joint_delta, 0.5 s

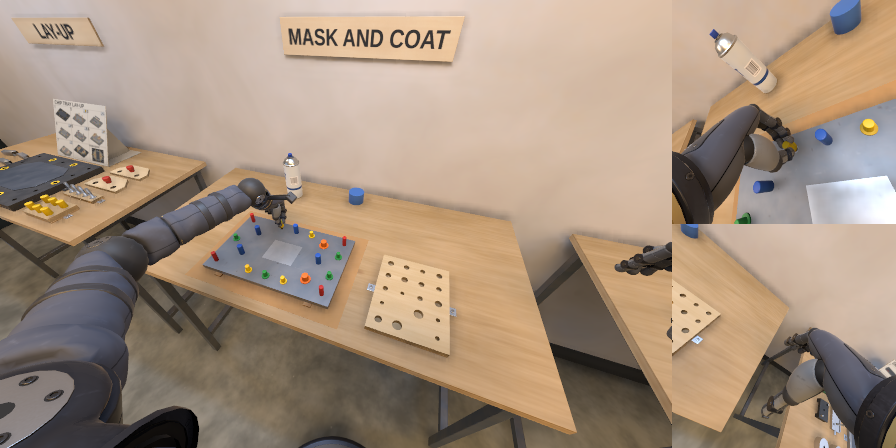R joints 94 86 -74 123 -101 77 -142, 460 -370 278, 0 0 -100, 100 0 0, 96, tips 15 -12 123, 21 106 124, 4 106 125, -13 107 122, -28 104 102. L joints 59 53 -63 74 51 -55 37, 666 406 54, 0 -1 -100, -98 -20 0, 4, tips 16 -37 124, 24 -56 126, 7 -56 125, -10 -42 56, -22 -42 51. Torso joints 735. Base. Head 18 41. Camera 130 26 594, 71 23 -66, 31 -95 0

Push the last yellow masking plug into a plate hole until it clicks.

L491495499491495511501496t502487496i498507497m499507497r500500500l501501501 B500500500
